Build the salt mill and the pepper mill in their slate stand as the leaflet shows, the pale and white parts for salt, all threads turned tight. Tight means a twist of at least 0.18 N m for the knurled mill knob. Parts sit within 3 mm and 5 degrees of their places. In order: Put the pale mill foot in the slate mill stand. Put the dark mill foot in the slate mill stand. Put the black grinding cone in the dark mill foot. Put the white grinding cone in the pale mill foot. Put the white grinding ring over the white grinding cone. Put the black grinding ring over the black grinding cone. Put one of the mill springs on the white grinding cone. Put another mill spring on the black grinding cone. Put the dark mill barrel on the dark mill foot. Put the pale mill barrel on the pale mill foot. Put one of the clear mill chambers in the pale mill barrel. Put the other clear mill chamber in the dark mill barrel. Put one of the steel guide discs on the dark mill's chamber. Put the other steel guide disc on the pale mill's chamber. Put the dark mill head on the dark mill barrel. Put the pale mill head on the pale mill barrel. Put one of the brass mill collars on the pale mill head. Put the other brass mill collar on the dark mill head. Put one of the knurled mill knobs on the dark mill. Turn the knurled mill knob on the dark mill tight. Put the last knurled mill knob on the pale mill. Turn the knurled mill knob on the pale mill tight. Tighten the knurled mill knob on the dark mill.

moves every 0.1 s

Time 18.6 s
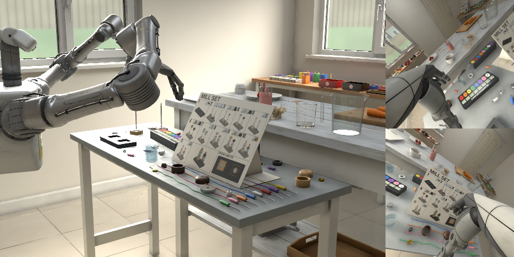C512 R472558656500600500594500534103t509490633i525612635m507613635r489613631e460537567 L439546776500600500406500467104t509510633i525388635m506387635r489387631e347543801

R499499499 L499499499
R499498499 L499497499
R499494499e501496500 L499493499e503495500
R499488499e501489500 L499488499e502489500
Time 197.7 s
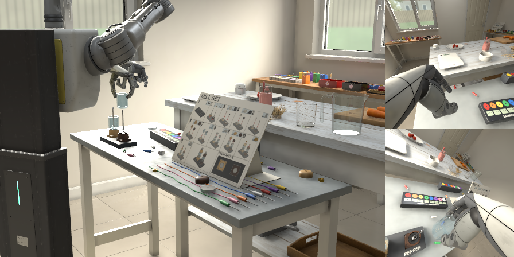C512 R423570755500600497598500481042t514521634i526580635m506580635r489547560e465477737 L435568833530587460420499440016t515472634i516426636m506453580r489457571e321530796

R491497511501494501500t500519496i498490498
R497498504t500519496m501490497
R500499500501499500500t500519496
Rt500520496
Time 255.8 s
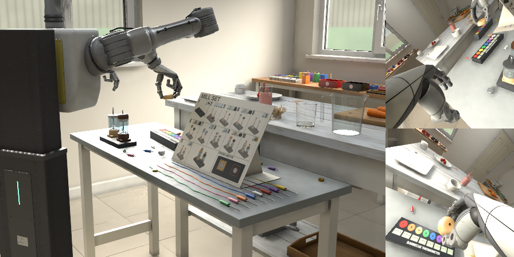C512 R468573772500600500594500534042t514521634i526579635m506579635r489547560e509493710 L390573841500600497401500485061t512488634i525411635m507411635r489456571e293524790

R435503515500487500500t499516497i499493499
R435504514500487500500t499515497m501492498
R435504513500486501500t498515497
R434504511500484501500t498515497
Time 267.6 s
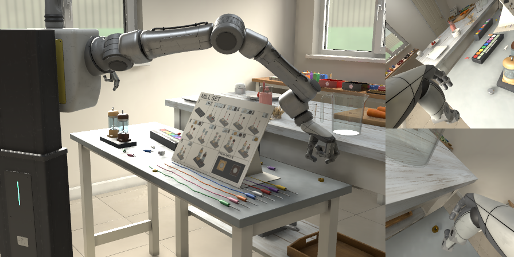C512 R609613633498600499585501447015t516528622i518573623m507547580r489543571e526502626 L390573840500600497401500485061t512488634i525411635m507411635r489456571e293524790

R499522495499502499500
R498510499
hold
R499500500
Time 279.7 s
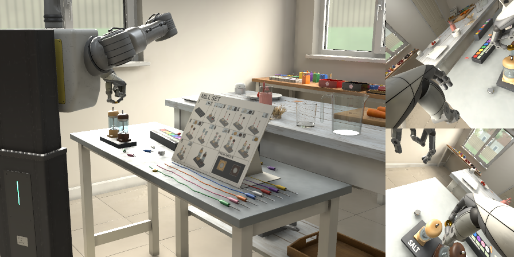C512 R411583783501600498567501574005t517536622i518568623m507547575r489544567e469497742 L390573841500600497401500485061t512488634i525411635m507411635r489456571e293524790

R502500497
hold
hold
hold
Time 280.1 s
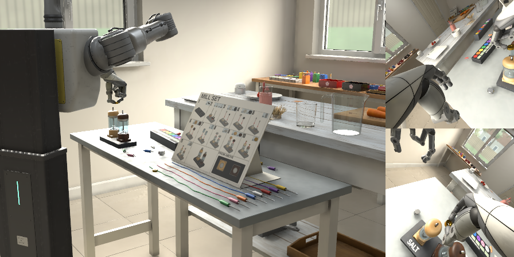C512 R411583783501600498567501574005t517536622i518568623m507547575r489544567e469497742 L390573841500600497401500485061t512488634i525411635m507411635r489456571e293524790

R494500503
R489503506
R489506506
R494509503
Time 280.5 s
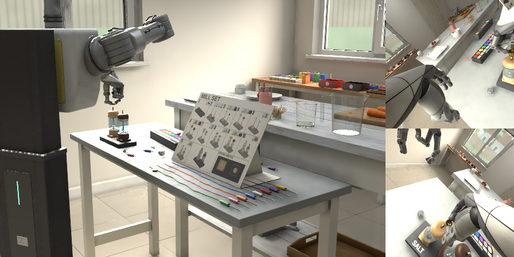C512 R407585785501600498567501574005t517536622i518568623m507547575r489544567e465499743 L389573841500600497401500485061t512488634i525411635m507411635r489456571e293524790

R498509500
R500509498501499500500
R501508498
R500508499
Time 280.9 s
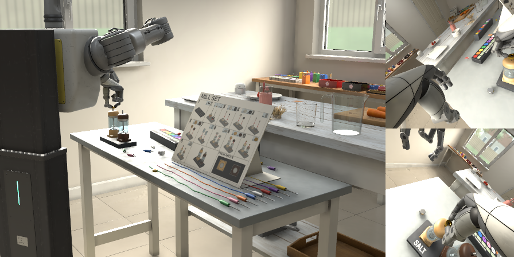C512 R407589785501600499567500574005t517536622i518568623m507547575r489544567e464501744 L390573841500600497401500485061t512488634i525411635m507411635r489456571e293524790

R500508499
R501507499
R501504498
hold
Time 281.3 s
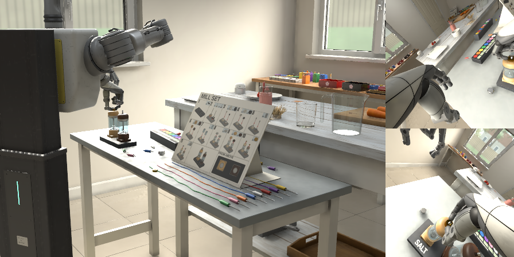C512 R407592785501600499567500574005t517536622i518568623m507547575r489544567e464503745 L390573841500600497401500485061t512488634i525411635m507411635r489456571e293524790

hold
hold
Ri500499500
Rt500500499i500499500
Rt500499500i500501500
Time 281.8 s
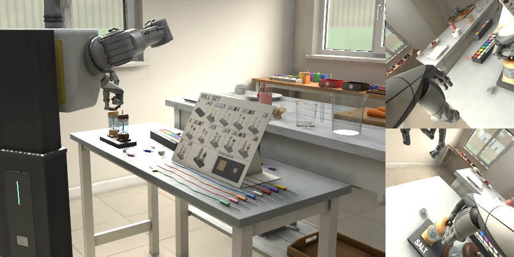C512 R407592785501600499567500574006t517535622i518568624m507547576r489544567e464503745 L390573841500600497401500485061t512488634i525411635m507411635r489456571e293524790

Rt500499500
Rt500499501i500502500
Rt500498500
Rt499495500i499504500
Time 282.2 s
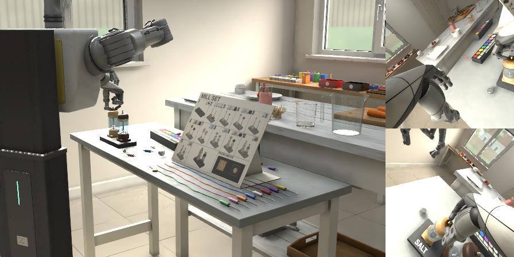C512 R407592785501600499567500574008t517534622i518570624m507547576r489544567e464503745 L390573841500600497401500485061t512488634i525411635m507411635r489456571e293524790

Rt499494500m500500502r500500502
Ri500502500m500500503r500499503
Rt500498500m500500503r500499504
R503494497m500500502
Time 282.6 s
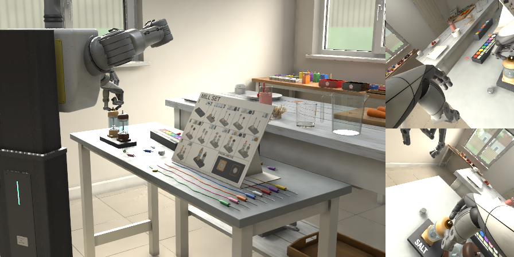C512 R407592785501600499567500574015t516529622i518573624m507547579r489543570e464503745 L390573841500600497401500485061t512488634i525411635m507411635r489456571e293524790

R506484494m500500502
R510476490500503500500
R512472488500507500500
R512475485500511500500
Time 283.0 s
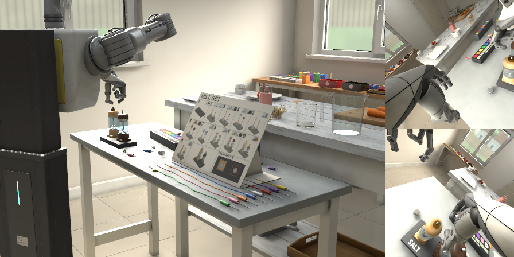C512 R411582781501600499572500570015t516529622i518573624m507547580r489543571e468497742 L390573841500600497401500485061t512488634i525411635m507411635r489456571e293524790

R512480482500516500500
R513487479500519500500
R514492476500519500500
R514496472499519500500e502490497
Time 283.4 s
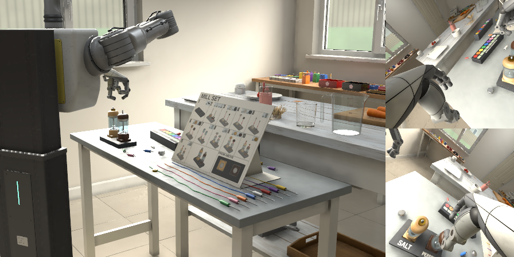C512 R416577774500600499585500552015t516529622i518573624m507547580r489543571e470495741 L390573841500600497401500485061t512488634i525411635m507411635r489456571e293524790

R515499469499519500500e499487497
R516501467500519499500e499485497
R516504465500519499500e503492497
R517507464499520500500e504496497
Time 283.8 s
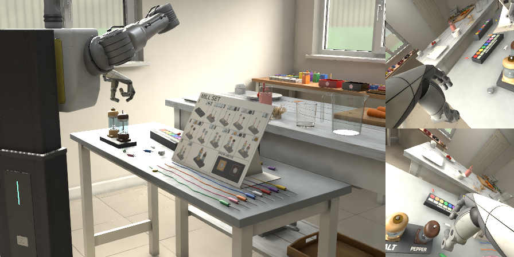C512 R422578761500600500596500527015t516529622i518573624m507547580r489543571e470489739 L390573841500600497401500485061t512488634i525411635m507411635r489456571e293523790

R517509463499520500500e504496497
R518510462499520500500e507500497
R518511461499519500500
R518511461499519500500
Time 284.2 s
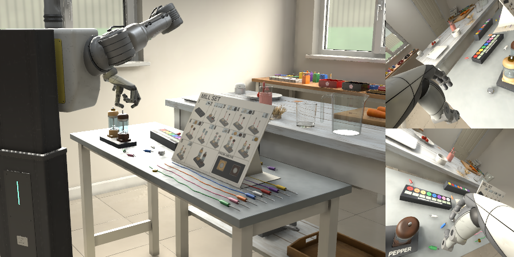C512 R430583743499600499600501496015t516529622i518573624m507547580r489543571e474489738 L390573841500600497401500485061t512488634i525411635m507411635r489456571e293523790

R518511462499520500500
R518512463499520500500
R518512463499519500500
R518512462500519500500
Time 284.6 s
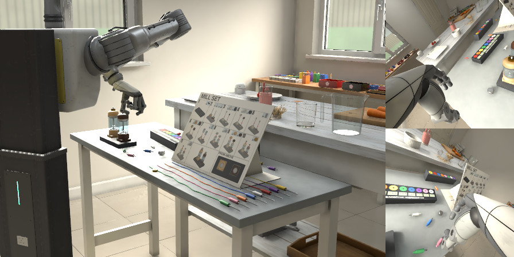C512 R437587728499600500595501468015t516529622i518573624m507547580r489543571e482495735 L390573841500600497401500485061t512488634i525411635m507411635r489456571e293523790

R518513461500520499500
R518514460499520499500
R519515459499519500500
R519517456499519500500
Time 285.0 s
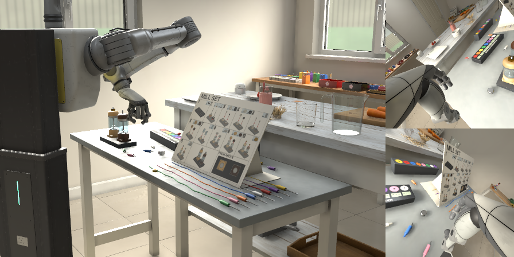C512 R445594712499600500582500443015t516529622i518573624m507547580r489543571e492502730 L390573841500600497401500485061t512488634i525411635m507411635r489456571e293523790

R518518453500519500500e527518481
R518519452500518500500e530524476
R517520452499517500500e533530471
R516521452499516500500
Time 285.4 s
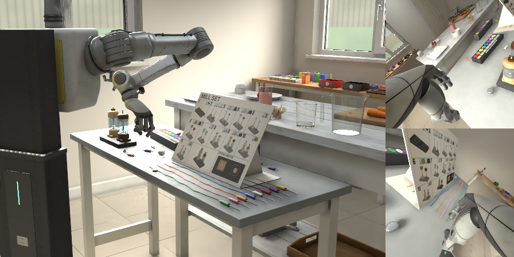C512 R452601694499600500567500425015t516529622i518573624m507547580r489543571e505513720 L390573841500600497401500485061t512488634i525411635m507411635r489456571e293523790

R515522452500516500500
R515522452500517500500
R514523453499517500500
R512522459499516500500
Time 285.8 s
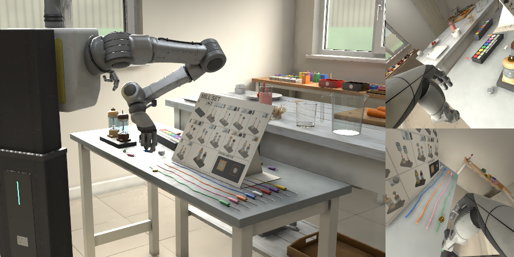C512 R458611674499600500546501411015t516529622i518573624m507547580r489543571e516524705 L390573841500600497401500485061t512488634i525411635m507411635r489456571e293523790

R509519469500514500500
R506513480500511500500
R503507490500506500500
R501502496
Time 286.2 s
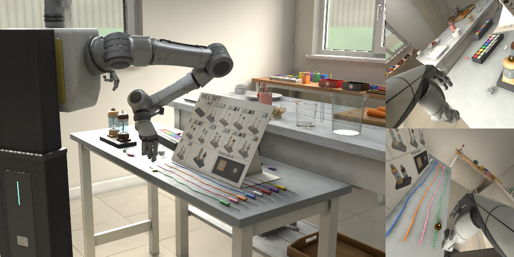C512 R461617665499600501532501405015t516529622i518573624m507547580r489543571e522528693 L390573840500600497401500485061t512488634i525411635m507411635r489456571e293523790

R499501499500501500500
R499500499
hold
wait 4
R499500500
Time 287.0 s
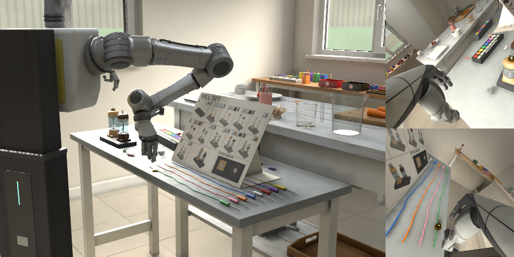C512 R461617665499600500531501405015t516529622i518573624m507547580r489543571e522528692 L390573841500600497401500485061t512488634i525411635m507411635r489456571e293523790

hold
hold
hold
R505509500
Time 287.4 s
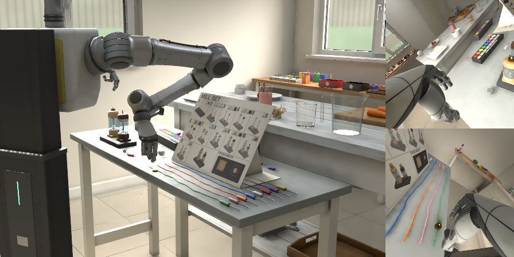C512 R461618665499600500531501405015t516529622i518573624m507547580r489543571e522528693 L390573841500600497401500485061t512488634i525411635m507411635r489456571e293523790

R509518501e501502497
R508520501
R504518501
R501515500
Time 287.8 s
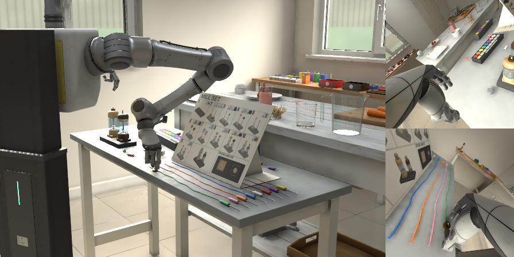C512 R464626666499600500531500405015t516529622i518573624m507547580r489543571e522531692 L390573841500600497401500485061t512488634i525411635m507411635r489456571e293524790

R500511499
R500506499
hold
R500502500500500500500
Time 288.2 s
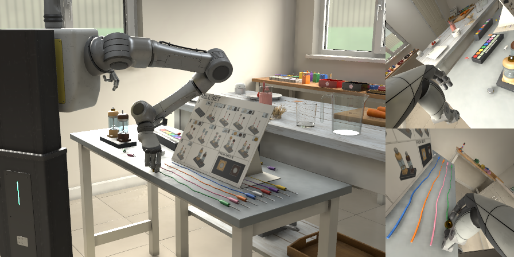C512 R464628666499600500531500405015t516528622i518572623m507547580r489543571e522533692 L390573840500600497401500485061t512488634i525411635m507411635r489456571e293524790

hold
Ri499501501
Rt500502500i499500501
Rt501505500i500496501
hold
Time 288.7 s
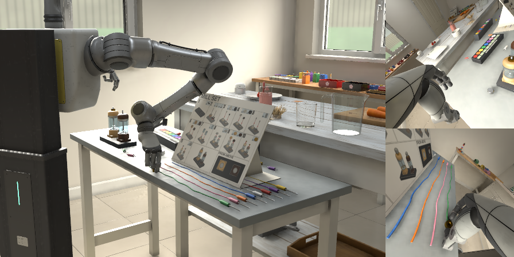C512 R464628666500600500531500405013t516530622i518572623m507547580r489543571e522533692 L390573841500600497401500485061t512488634i525411635m507411635r489456571e293524790

Rt501504500
Rt501504500i501496501
Rt501504500
Rt501504500i500496501
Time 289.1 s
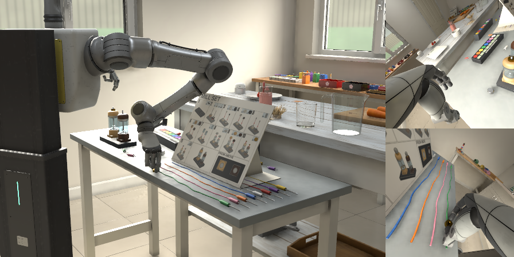C512 R464628665500600499531500405006t517535622i519568623m507547580r489543571e522533692 L390573840500600497401500485061t512488634i525411635m507411635r489456571e293524790

Rt500501500i500499500
Rt500504499i500497499m500500497r500501498
Rr500500497
Rt500504499i500496499m500500496r500500497
